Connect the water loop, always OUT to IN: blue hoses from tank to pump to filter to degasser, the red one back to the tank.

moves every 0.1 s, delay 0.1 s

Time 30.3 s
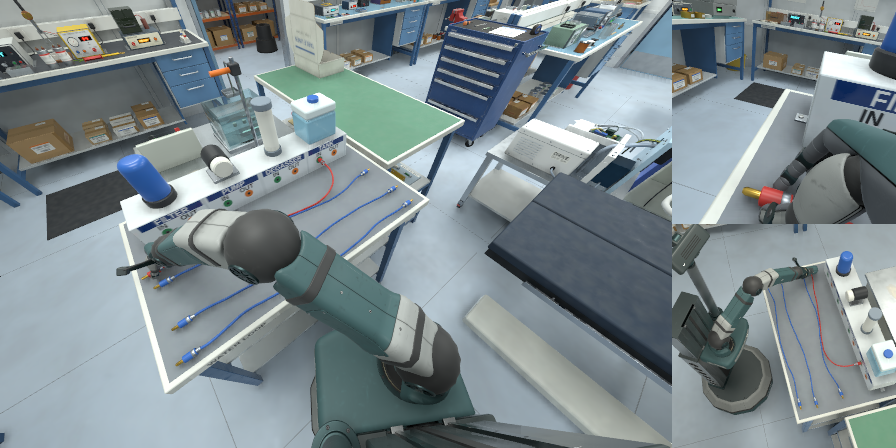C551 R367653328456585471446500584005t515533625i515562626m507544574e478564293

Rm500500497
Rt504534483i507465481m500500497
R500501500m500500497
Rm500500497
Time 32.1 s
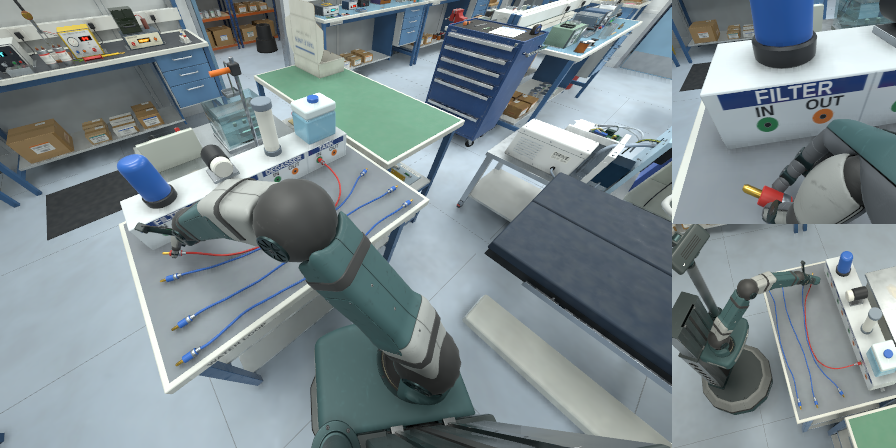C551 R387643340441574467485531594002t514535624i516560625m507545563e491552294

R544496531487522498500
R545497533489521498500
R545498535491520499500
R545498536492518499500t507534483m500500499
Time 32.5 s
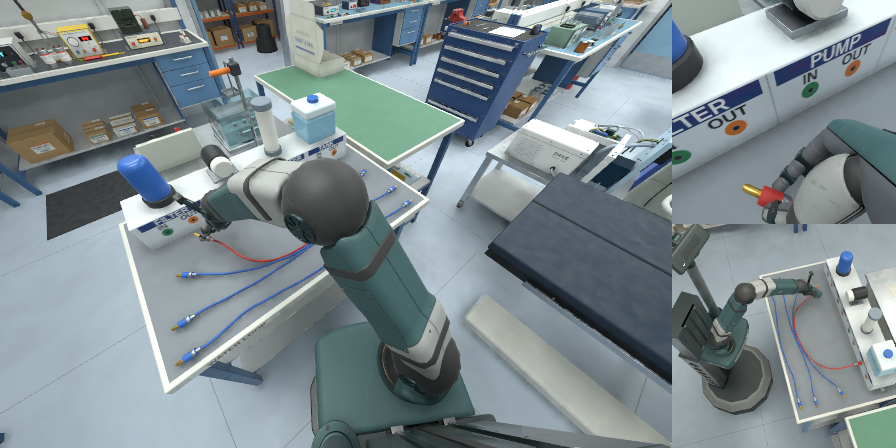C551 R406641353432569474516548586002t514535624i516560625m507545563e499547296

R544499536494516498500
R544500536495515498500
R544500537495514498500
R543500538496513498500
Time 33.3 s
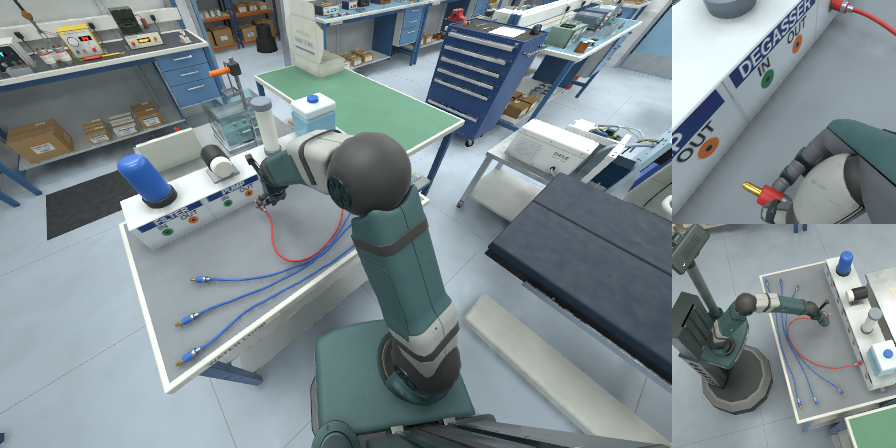C551 R442641385428569496551557564003t515535624i516560625m507545563e512544305

R542502538497511498500
R542502539497511499500
R541502540498511499500
R540502540498510499500
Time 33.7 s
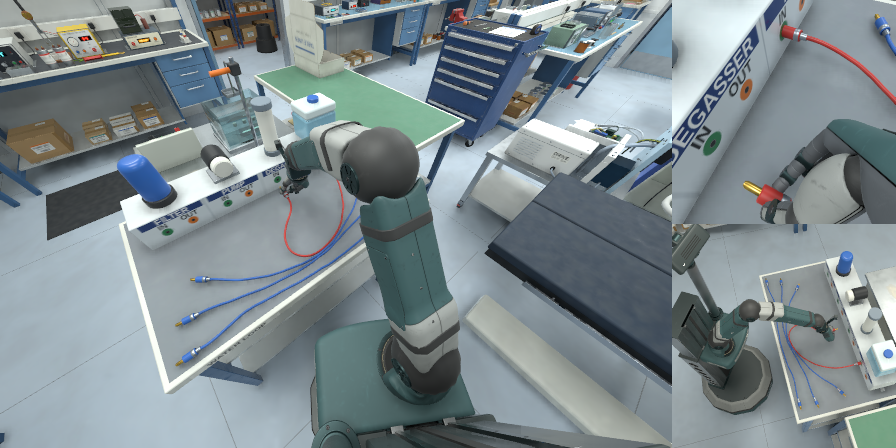C551 R460642401430571504562559552003t515535624i516560625m507545563e517546312

R533504539498509499500
R524505538498507499500
R508505533
R496504526t507534483
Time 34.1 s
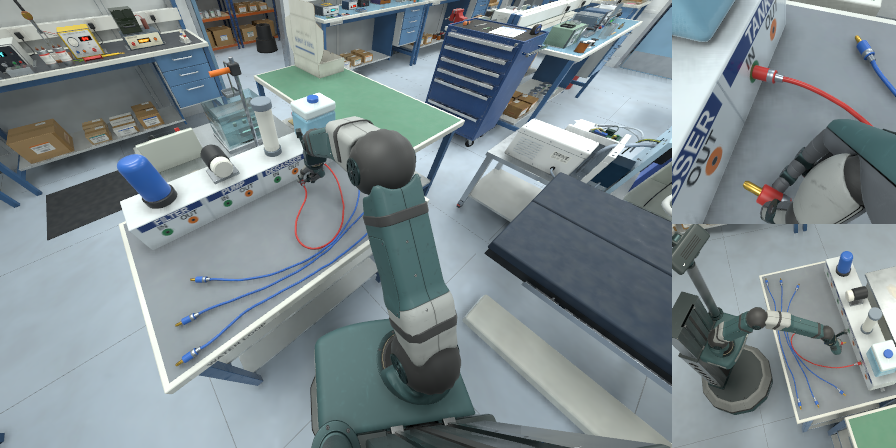C551 R472644418432572510569559542003t515535624i516560625m507545563e519553321

R494502515
hold
hold
hold
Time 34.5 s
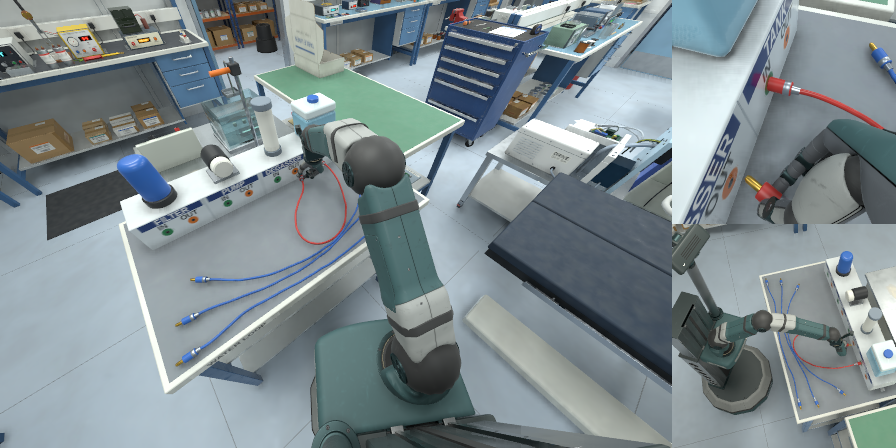C551 R470644424432572510569559542002t519535624i516560625m507545563e518558326

Rt501533484i507466482
hold
R500500500501499500500
R499500501503494499500
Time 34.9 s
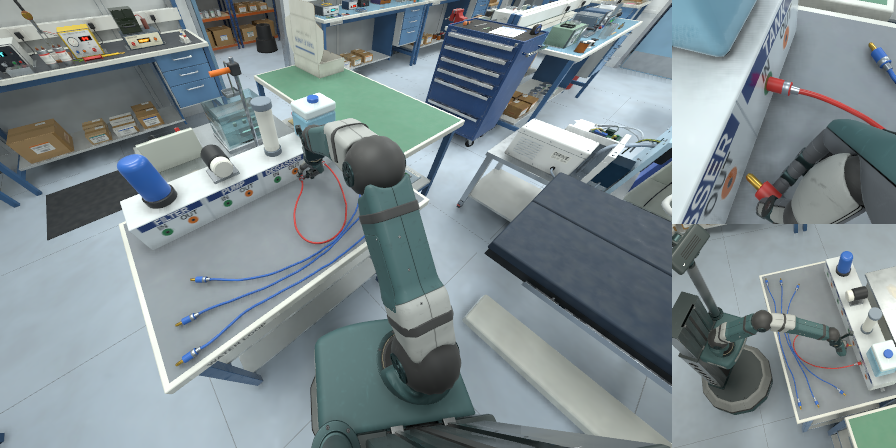C551 R470644423431572510569559542002t520535624i516560625m507545563e518558326

R499500501505489497500
R500501501505487496500t499533484
R499501501506487496500
R499501501506487496500
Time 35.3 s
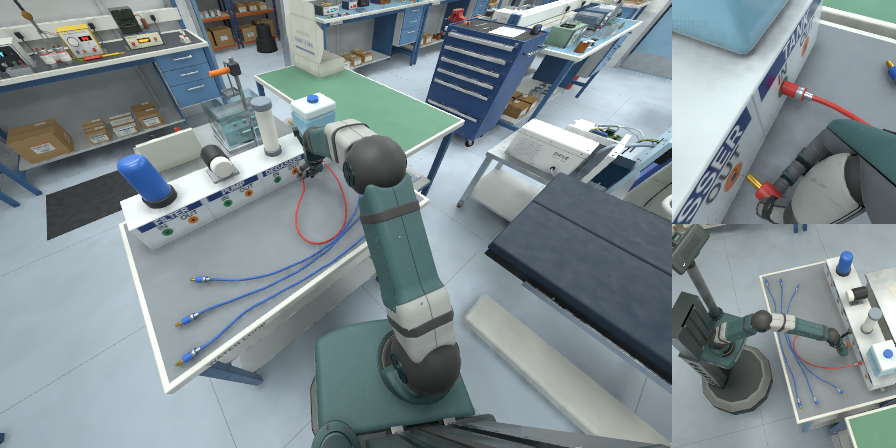C551 R470645424434575505563553556002t520535624i516560625m507545563e518558326

R499500500505489496500
R500500500503493498500
hold
hold
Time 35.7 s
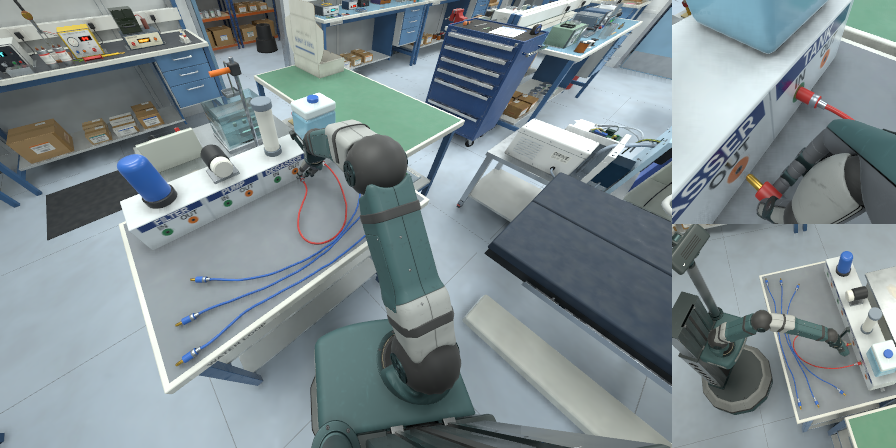C551 R470645424437577501557546568002t519535624i516560625m507545563e519557326

Rt498533484i507465481
R498499501
R497499503
R497499503
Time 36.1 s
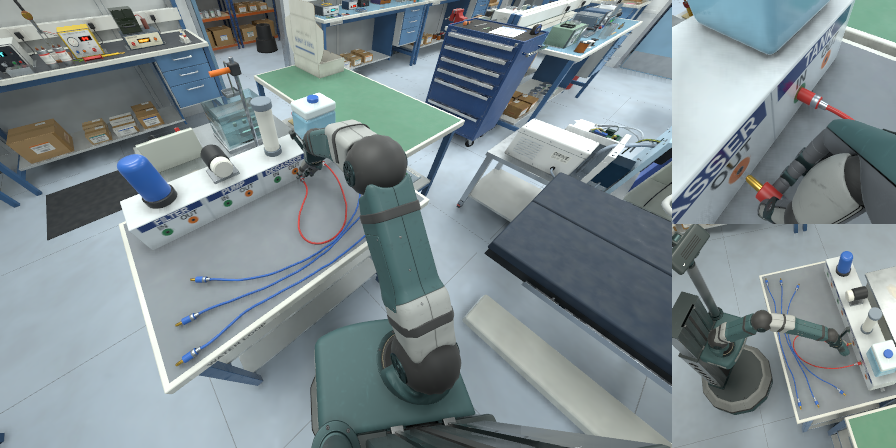C551 R470645424437577501557546568002t518535624i516560625m507545563e518558326

R498500502
R497500503
R497500504
R497500504
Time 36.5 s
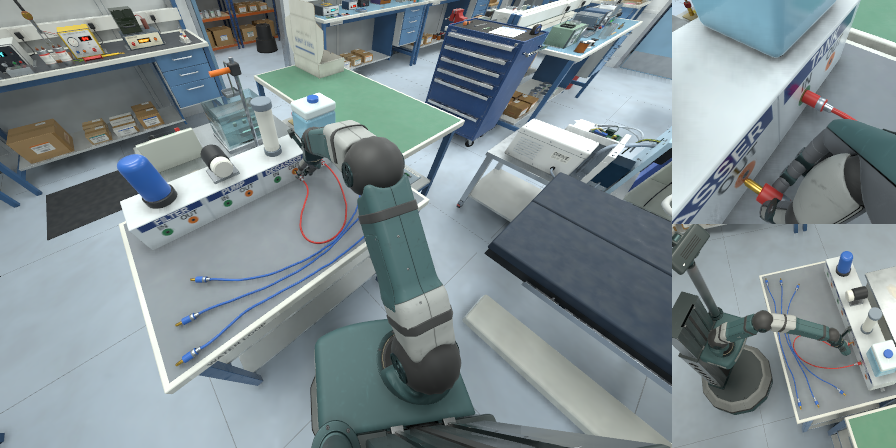C551 R468645426436577500557547568002t516535624i516560625m507545563e518559327

hold
R499498502
R500497502
R500496502
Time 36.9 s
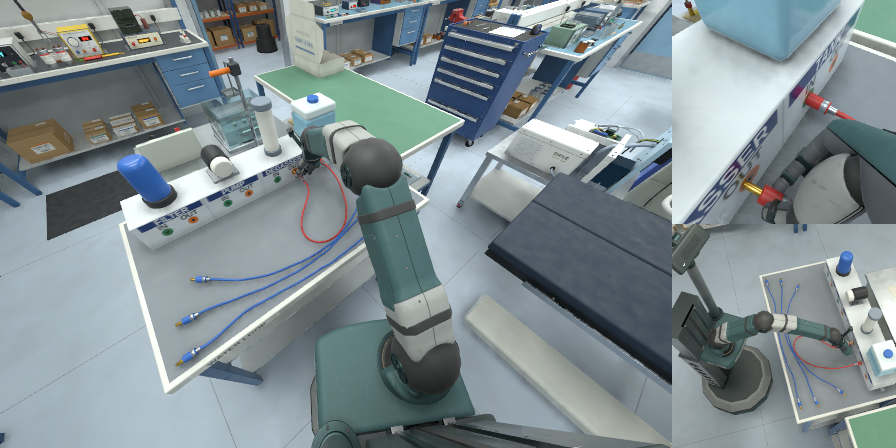C551 R468645427436577500557547568002t514535624i516560625m507545563e517560328

R500497502
hold
R500499501
Rt507533484
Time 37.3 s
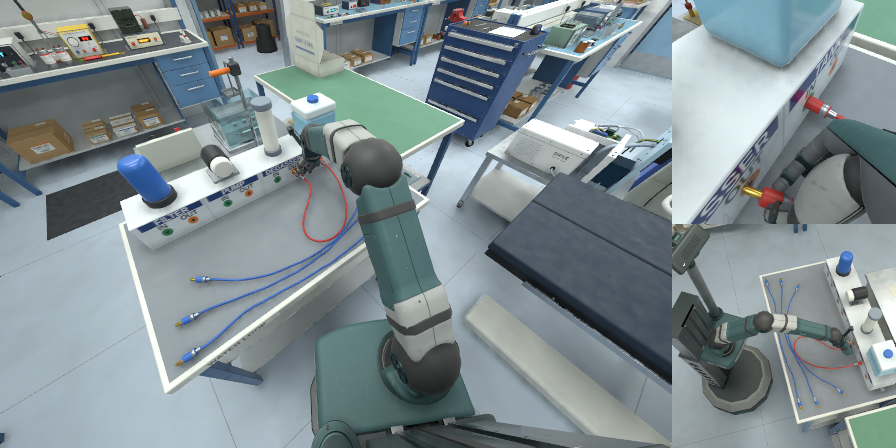C551 R468644427436577500557547568002t512536623i516560625m507545563e517560328

hold
R500500500
R502501501
R506503502501500500500
R508504503
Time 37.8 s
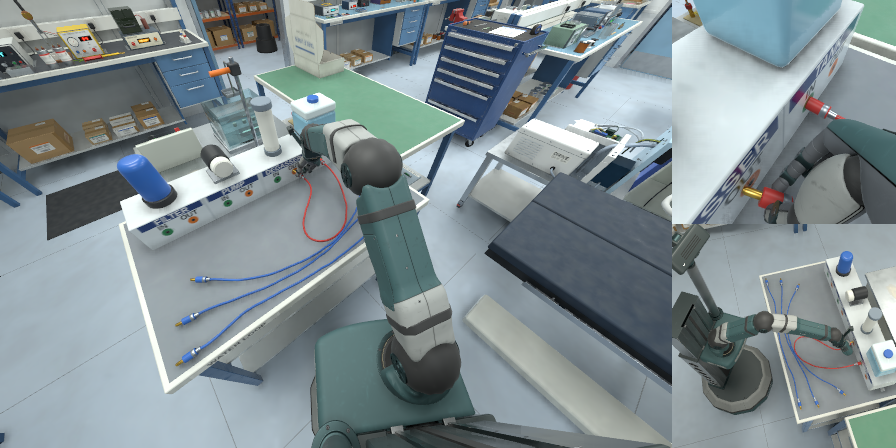C551 R468644427436577501557547568002t512536623i516560625m507545563e518560328

R506503500t508533484
R504501498500499499500
R503499497
R502499498500500500500
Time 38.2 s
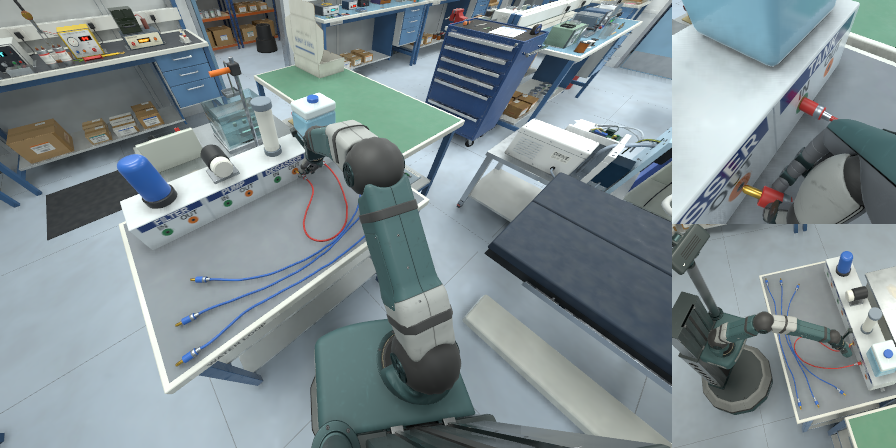C551 R471645428437578501557546568002t513535624i516560625m507545563e519560328

R501500499
hold
hold
R499500498497505502500
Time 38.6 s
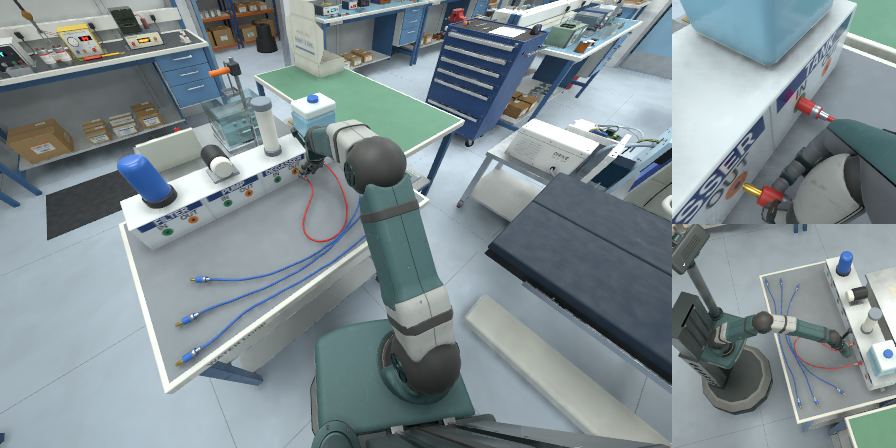C551 R471645427437578501557545568002t514535624i516560625m507545563e519559328

R498500495494510504500
R498500494494512504500
R498500495494513504500
R498500495493513504500t508533484i507466481
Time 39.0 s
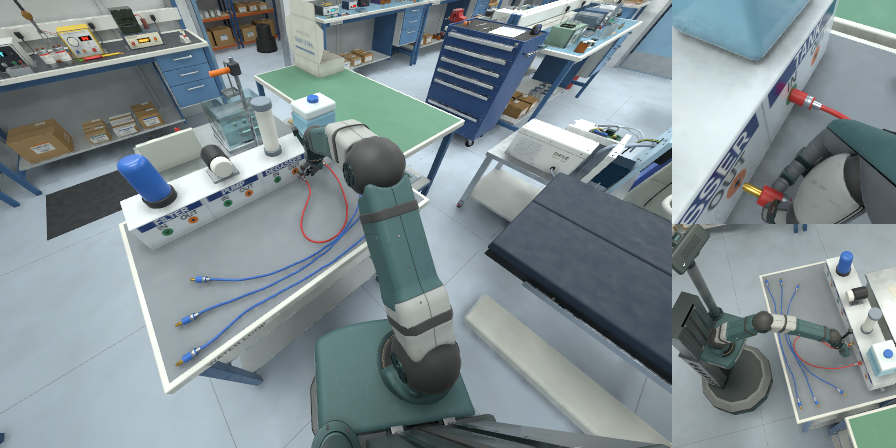C551 R470645426434575504563552558002t514535624i516560625m507545563e518559327

R498500495494512503500
R499500497496507502500
hold
Rt501534484
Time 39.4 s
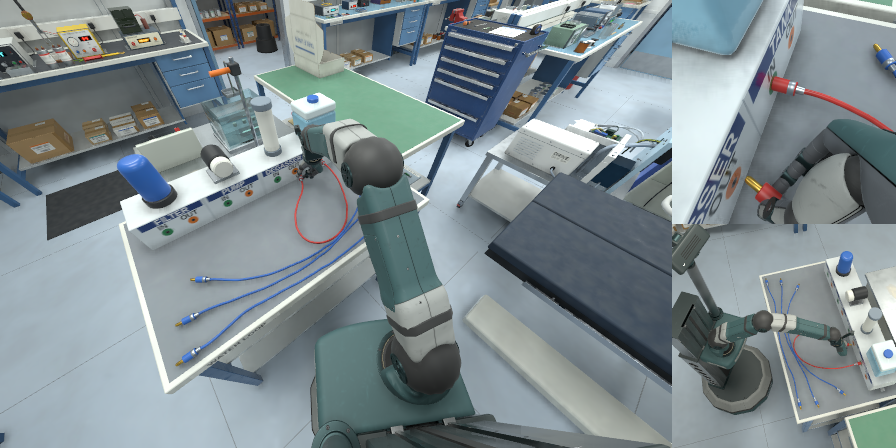C551 R470645424432572510569559542003t519535624i516559625m507545562e518559327

hold
R500499500501499500500
R500500500503494499500
R500500500505488497500
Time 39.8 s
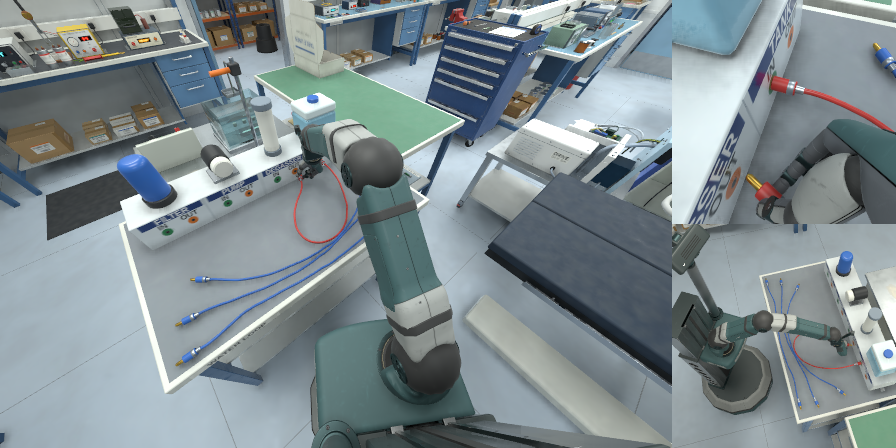C551 R470645424432572509568559543002t520535624i516559625m507545562e518559327

R501500500507486496500
R501500500507486496500t499533483i507466481
R500500500508486496500
R500500500507487496500
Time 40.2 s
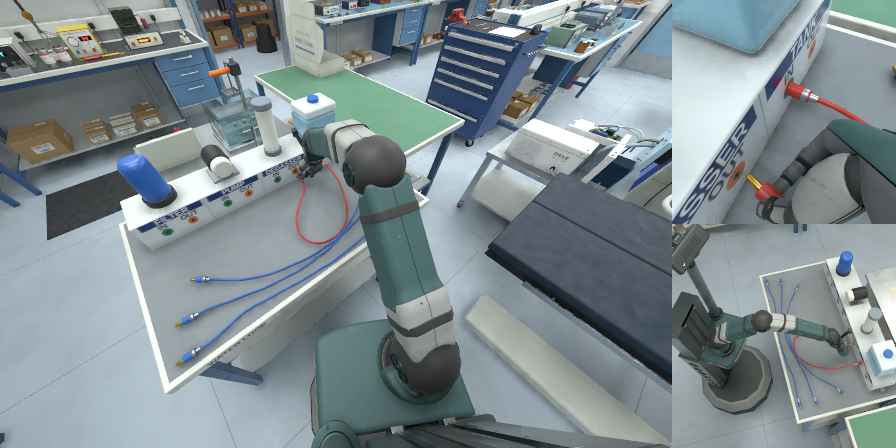C551 R470645424434575503561551560002t520535624i516559625m507545562e518558326

R501500500504492498500
hold
R500500499500500500500
hold
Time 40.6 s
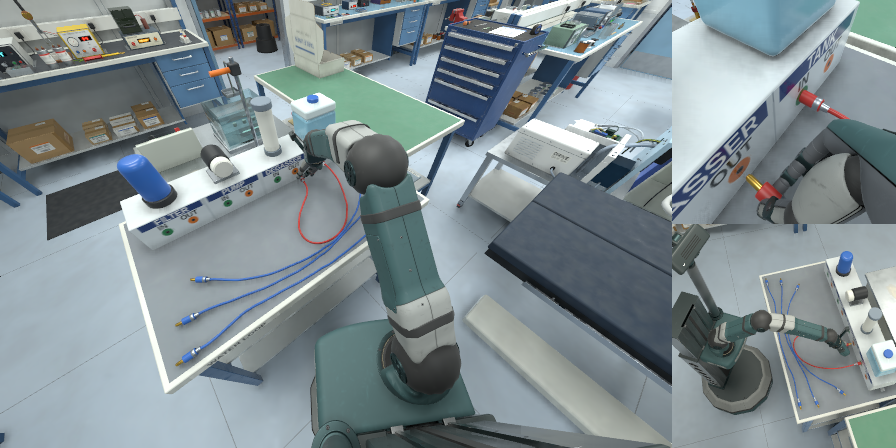C551 R470645424437578501555544571002t519535624i516560625m507545562e519557326

Rt498533484
hold
R499500501
R498499502499502501500
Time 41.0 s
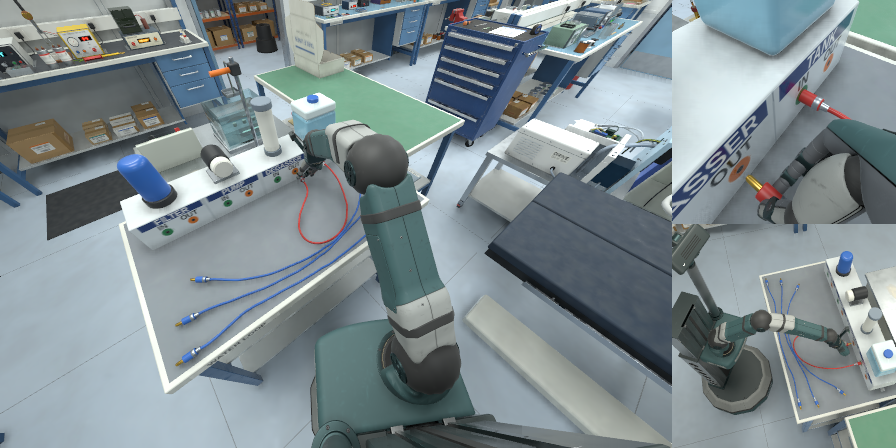C551 R470645424437578501555544570002t518535624i516560625m507545562e519557325

R498498502498502501500
R498499503
R497499504
R497500504
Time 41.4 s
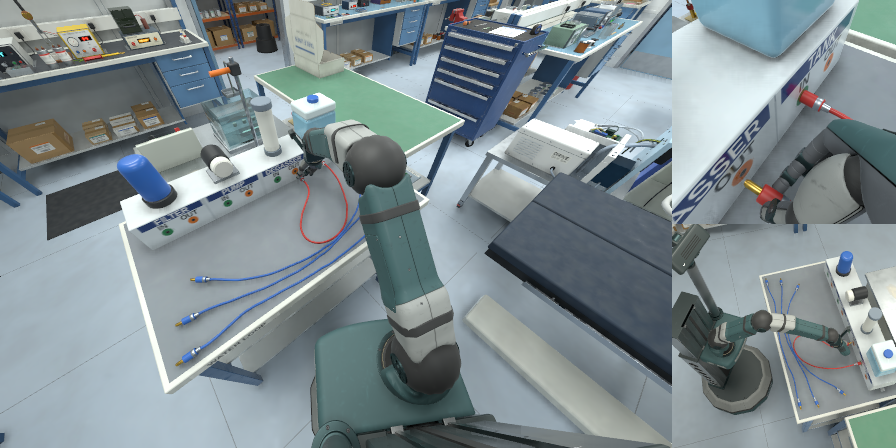C551 R469645425437577501557546569002t515535624i516560625m507545562e518558326

R497500503
R498500502
R499499502
R500497502
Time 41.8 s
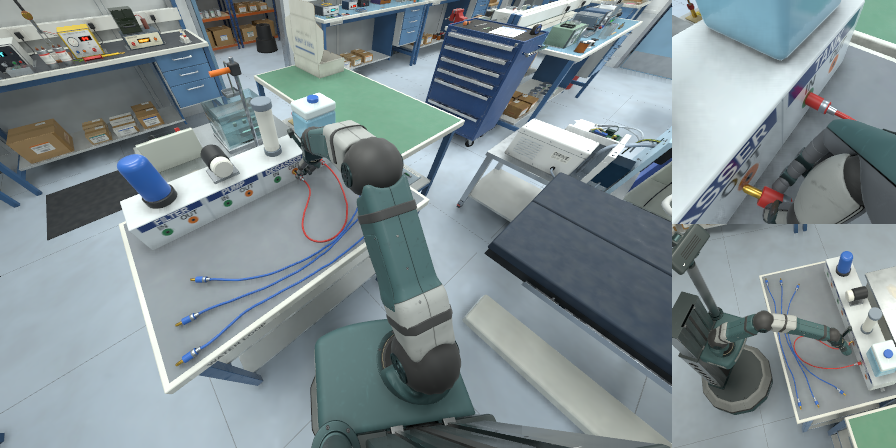C551 R468645426437577501557546569002t512535624i516559625m507545562e518559327

R500497502t507533484
R500497502
R500497502
hold
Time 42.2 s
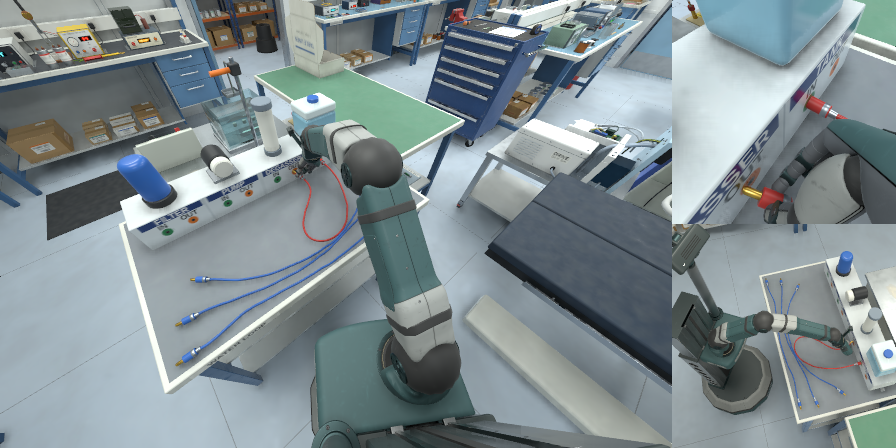C551 R468644427437577501557546569002t512535624i516559625m507545562e517560328

hold
R500500500
Rt509533484
R503501501500500500500
R507504503
